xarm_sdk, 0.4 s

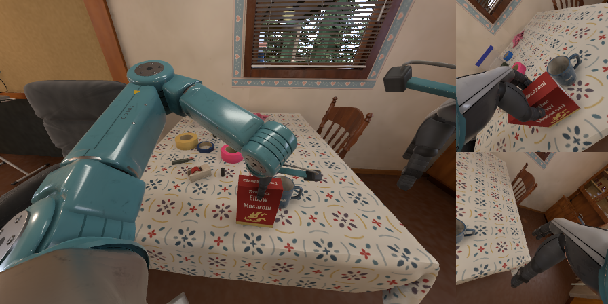R 581 23 310, 0 0 -100, 100 0 0, 96, tips 15 -12 123, 21 106 124, 4 106 125. L 467 251 156, 0 0 -100, -71 -71 0, 39, tips 15 -18 124, 24 -71 125, 7 -72 126. Camera 197 69 480, 54 64 -54, 77 -64 0
right.set_servo_cartesian([581.4, 23.3, 310.4, -180.0, 0.0, 90.1])
right.set_gripper_position(850)
right.move_thumb(15.0, -12.0, 123.1)
right.move_index(21.2, 105.6, 124.3)
right.move_middle(4.0, 106.3, 125.3)
left.set_servo_cartesian([466.5, 251.0, 155.9, -179.8, 0.0, -44.9])
left.set_gripper_position(342)
left.move_thumb(14.9, -17.9, 124.3)
left.move_index(23.7, -71.2, 125.5)
left.move_middle(6.6, -71.9, 125.5)

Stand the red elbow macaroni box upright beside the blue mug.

right.set_servo_cartesian([581.3, 22.9, 310.4, -180.0, 0.0, 90.1])
left.set_servo_cartesian([471.5, 253.2, 214.3, -179.8, -0.1, -45.1])
left.set_gripper_position(212)
left.move_thumb(15.9, -36.2, 120.4)
left.move_index(22.8, -62.7, 123.5)
left.move_middle(6.1, -60.4, 122.5)
